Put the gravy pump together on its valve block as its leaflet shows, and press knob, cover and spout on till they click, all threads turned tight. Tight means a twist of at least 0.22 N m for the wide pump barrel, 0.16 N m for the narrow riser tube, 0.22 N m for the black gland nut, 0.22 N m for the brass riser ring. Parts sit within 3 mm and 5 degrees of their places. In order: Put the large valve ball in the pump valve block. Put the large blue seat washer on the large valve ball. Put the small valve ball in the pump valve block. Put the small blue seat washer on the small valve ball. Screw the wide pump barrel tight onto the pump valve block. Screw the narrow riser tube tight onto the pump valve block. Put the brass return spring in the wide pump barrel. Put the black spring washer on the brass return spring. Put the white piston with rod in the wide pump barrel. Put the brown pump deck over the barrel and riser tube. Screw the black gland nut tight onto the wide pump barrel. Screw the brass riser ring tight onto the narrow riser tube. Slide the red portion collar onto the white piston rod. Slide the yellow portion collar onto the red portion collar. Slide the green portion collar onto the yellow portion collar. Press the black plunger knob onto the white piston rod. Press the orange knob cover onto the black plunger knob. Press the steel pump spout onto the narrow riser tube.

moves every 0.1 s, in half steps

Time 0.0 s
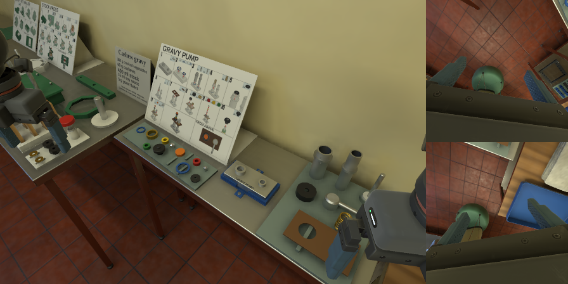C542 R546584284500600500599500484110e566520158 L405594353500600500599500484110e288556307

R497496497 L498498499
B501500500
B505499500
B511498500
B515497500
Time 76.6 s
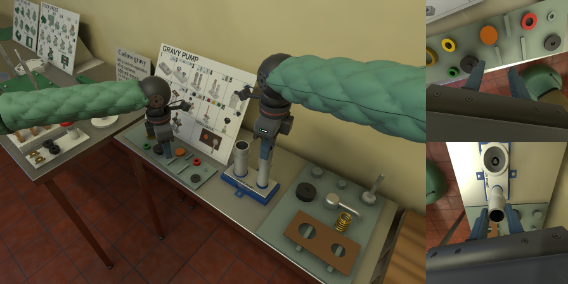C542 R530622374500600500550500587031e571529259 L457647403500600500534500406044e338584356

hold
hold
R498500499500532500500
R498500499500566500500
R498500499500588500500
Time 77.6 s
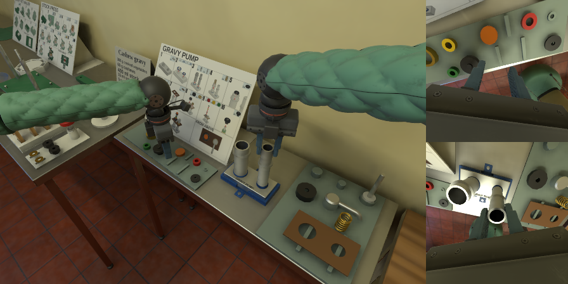C542 R530622374500600501595500470031e565518261 L457648403500600500534500406044e339585356

R498500499498606500500e474484529
R498500499500610500500
R498500499500608500500
R500500498500612500500
R500500498500610498500
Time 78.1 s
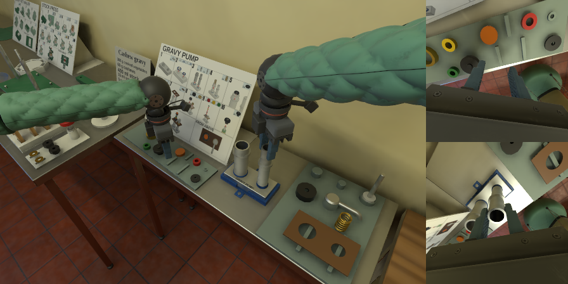C542 R530622374499600500532501405031e558509263 L457648403500600500534500406044e339584356

R500498498500610498500
R498498499500608498500
R497498497500604498500
R499498496500594500500e486506526
R499498496500578500500e524540513
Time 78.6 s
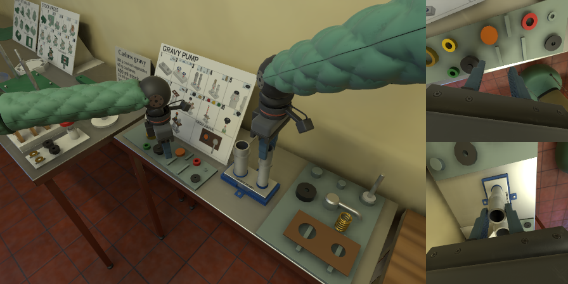C542 R530622374500600500432500427031e549500266 L457648403500600500534500406044e339584356

R499498496500546500500e526542512
R499498496500514500500
hold
hold
R497500497500498500510
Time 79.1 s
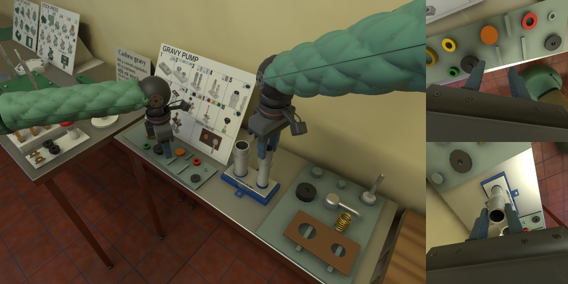C542 R530622374500600500423500436031e552503265 L457648403500600500534500406044e339584356

R497500497500498500507
hold
R500498498
R498494499500484500500e520538514
R498494499500458500500e541562507
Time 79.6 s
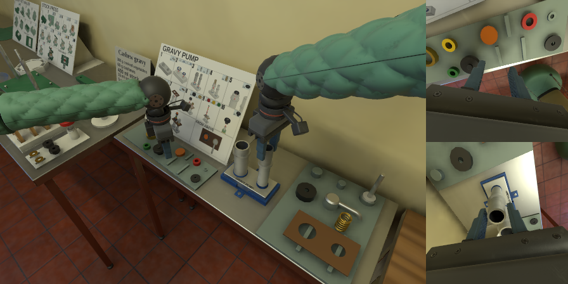C542 R530623374500600500427500432038e554505264 L457648403500600500534500406044e339584356

R500498498500430500500
R500498498500406500500
R496496499500396500500
R497496497500392500500
R497496497500394500500
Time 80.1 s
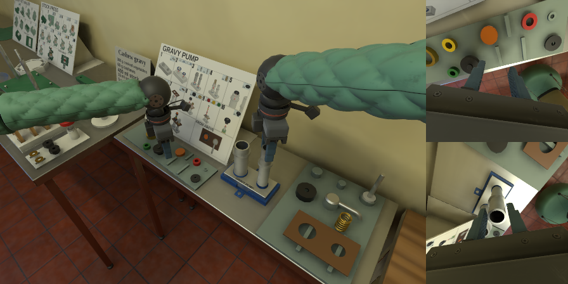C542 R530623374500600500514500401038e564517261 L457648403500600500534500406044e338584356

R498496499500398500500e510532514
R498496499500398500500
R498496499500398500500
R500498498500394500500
R498496499500394500500
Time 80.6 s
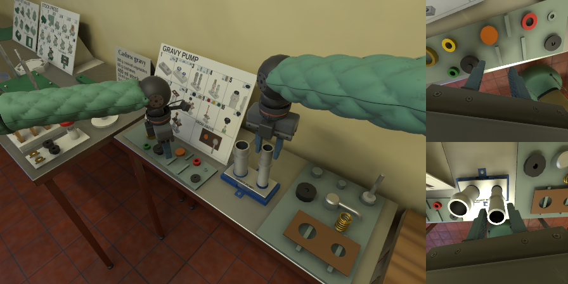C542 R530623374500600500591500458038e568524260 L457648403500600500534500406044e339584356

R497496497500392500500
R497496497500390500500
R498496499500390500500
R498496499500390500500
R498496499500390500500e506534515
